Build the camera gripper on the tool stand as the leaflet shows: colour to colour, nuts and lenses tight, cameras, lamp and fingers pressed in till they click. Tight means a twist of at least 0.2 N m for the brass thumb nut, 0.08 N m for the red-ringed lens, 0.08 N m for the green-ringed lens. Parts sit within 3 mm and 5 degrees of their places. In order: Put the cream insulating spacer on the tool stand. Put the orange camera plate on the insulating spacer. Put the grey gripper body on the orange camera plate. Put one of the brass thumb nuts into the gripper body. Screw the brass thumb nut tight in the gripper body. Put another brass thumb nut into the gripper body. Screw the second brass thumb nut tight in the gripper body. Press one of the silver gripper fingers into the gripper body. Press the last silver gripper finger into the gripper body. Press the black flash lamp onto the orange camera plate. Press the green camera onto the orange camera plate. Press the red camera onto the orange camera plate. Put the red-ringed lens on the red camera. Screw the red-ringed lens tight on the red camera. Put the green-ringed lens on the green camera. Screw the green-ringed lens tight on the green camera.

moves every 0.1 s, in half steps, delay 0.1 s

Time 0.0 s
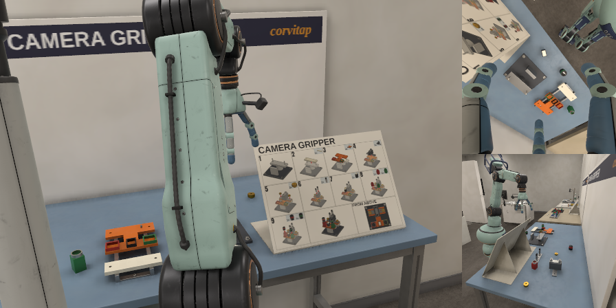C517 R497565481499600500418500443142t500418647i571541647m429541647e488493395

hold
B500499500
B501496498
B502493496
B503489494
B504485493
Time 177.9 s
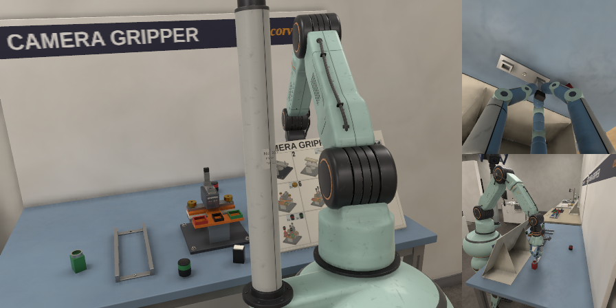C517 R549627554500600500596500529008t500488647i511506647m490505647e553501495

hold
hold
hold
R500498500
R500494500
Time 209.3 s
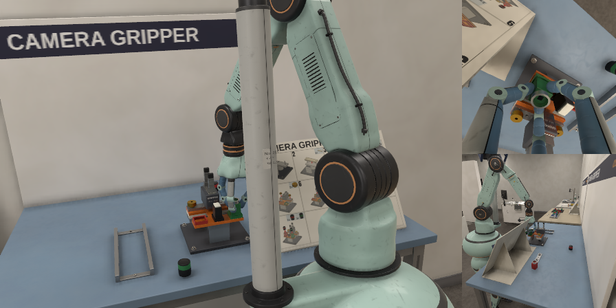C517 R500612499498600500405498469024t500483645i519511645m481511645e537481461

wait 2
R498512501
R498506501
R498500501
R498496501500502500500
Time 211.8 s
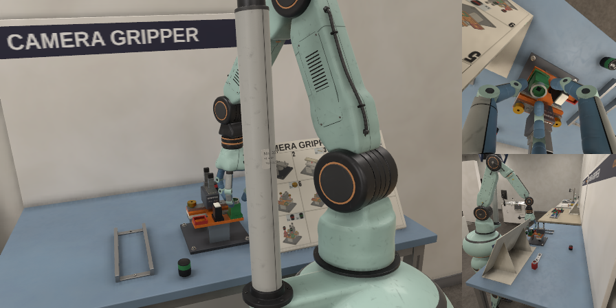C517 R499604499498600500404498472044t500470647i526515647m474515647e542477454

R499420511498548499500
R493424529498566499500
R484442554499574498500
R477468577499578498500
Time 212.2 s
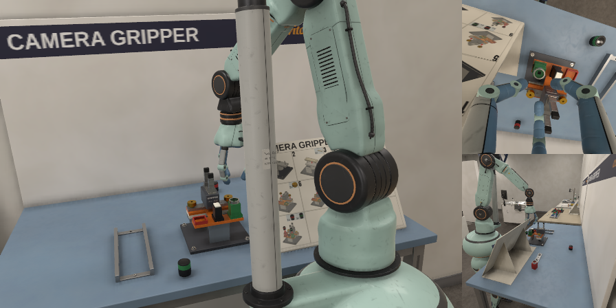C517 R498587503498600500401498512044t500470647i526515647m474515647e546475450

R479490591499578498500
R490502594499576498500
R508512591500576500500
R529522585502578499500
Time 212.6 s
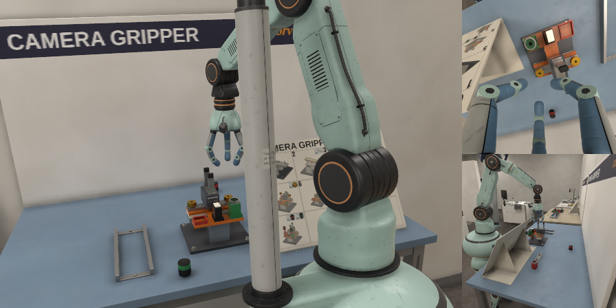C517 R495585523499600499424500565044t500470647i526515647m474515647e540481463

R547530572502576499500
R560538562502578499500
R570540553502570499500
R575540546502558499500
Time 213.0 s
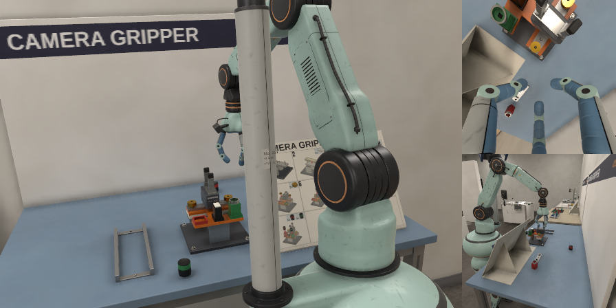C517 R506592538499600499472501596044t500470647i526515647m474515647e541486473

R580542545501540498500
R586542543501518498500
R587540539
R590538534
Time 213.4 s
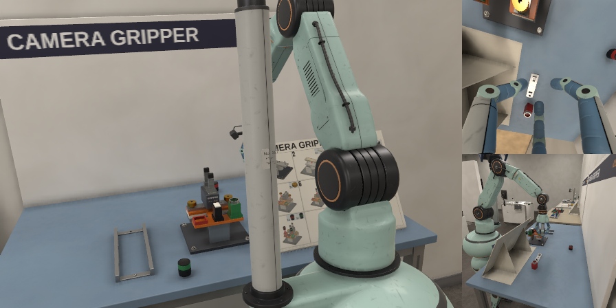C517 R524601548500600499497501600044t500470647i526515647m474515647e546490481

R594538533
R596536532
R593536529
R588534528
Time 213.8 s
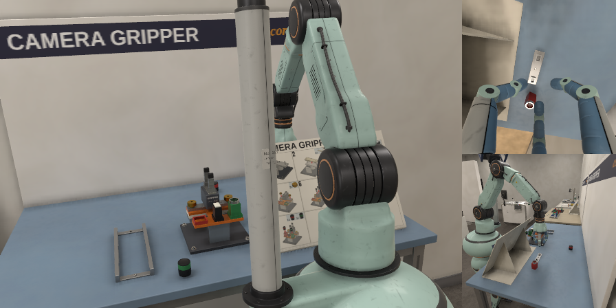C517 R544609555500600500496500600044t500470647i526515647m474515647e553494488

R577530525
R566528522
R554528516
R540524512
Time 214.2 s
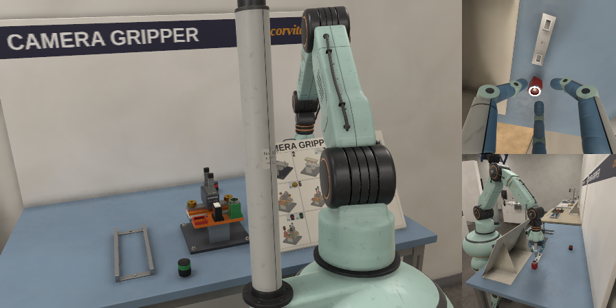C517 R560616561500600500496500600044t500470647i526515647m474515647e560499494

R524522506500500500500
R511516503
R502510501
hold
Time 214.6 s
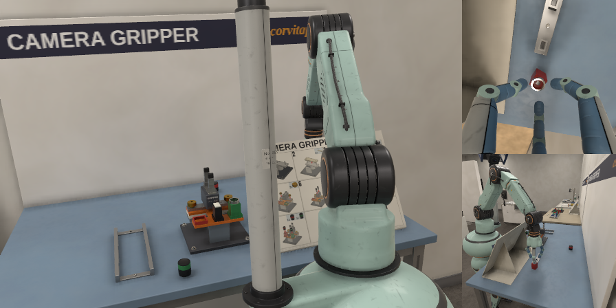C517 R565620562500600500496500600044t500470647i526515647m474515647e561502496

hold
R500500500
hold
R500504500
R501512498500502500500
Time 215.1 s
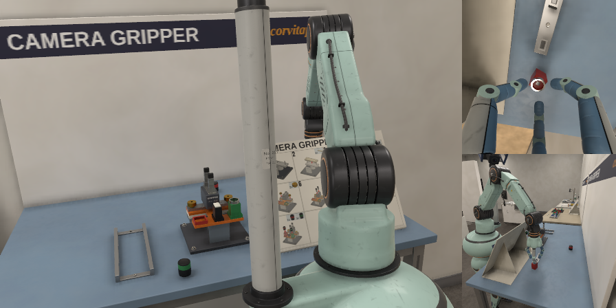C517 R565621562500600500496500600044t500470647i526515647m474515647e561502496

R501522498
R501532498500502500500
R500534500
R500530500
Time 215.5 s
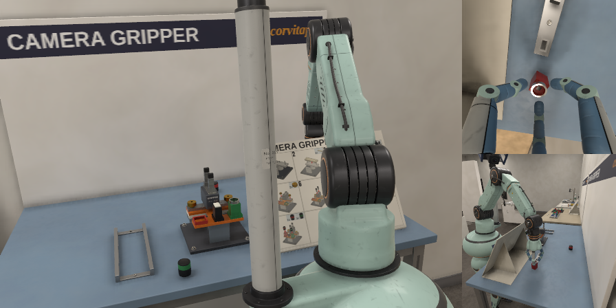C517 R565627562500600500498500600044t500470647i526515647m474515647e562505499

R500522500
R500516500
R500508500
hold
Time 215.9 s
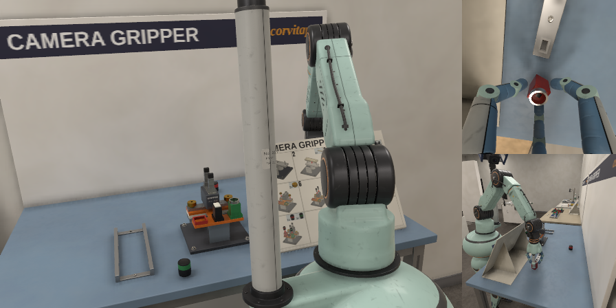C517 R565630562500600500498500600044t500470647i526515647m474515647e562507500

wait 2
Rt500505500i495497500m504497500
hold
Rt500505500m504497500
Rt500505500i495497500m504498500
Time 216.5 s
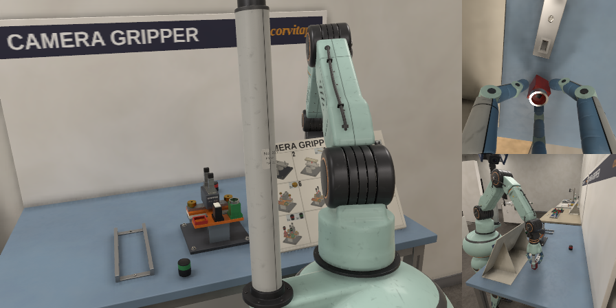C517 R565630562500600500498500600036t500474647i522513647m477513647e562506500

Rt500505500i495497500m505498500
Rt500505500i499500500m501500500
Rt500502500
Rt500507497i489494495m511494495
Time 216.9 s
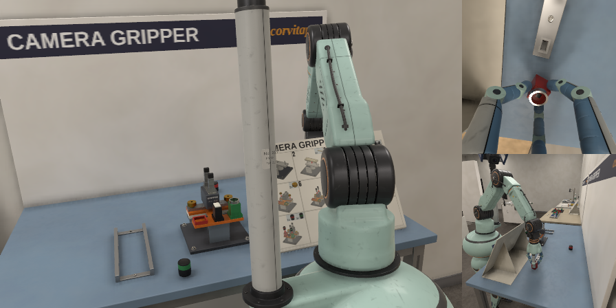C517 R565630562500600500498500600031t500479647i521512647m478513647e562506500

Rt500513493i479488489m520488489
Rt500519490i473485484m526485485
hold
Rm525487486
Rt500517492i475487485m525488486
hold
R500498500
R500496500
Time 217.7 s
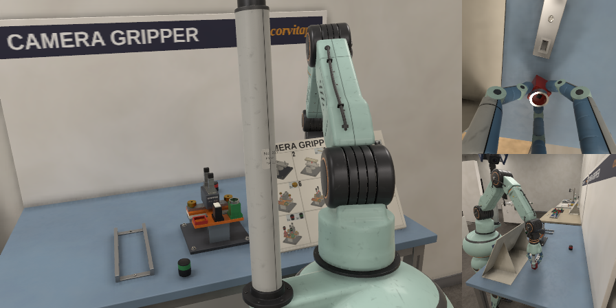C517 R565630562500600500498500600026t500481646i519510646m480511646e562506500

R500490500
R500482500
R500476500
R500474500
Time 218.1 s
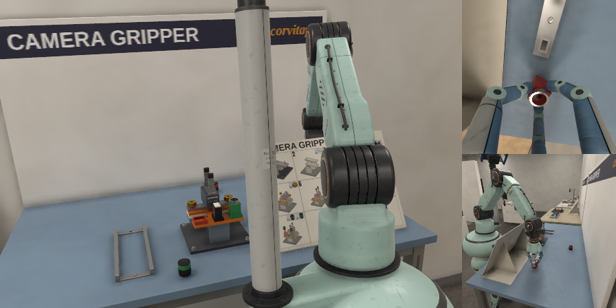C517 R565628562500600500498500600026t500481646i519510646m480511646e562505499

R500476500
R500482500
R500490500
hold
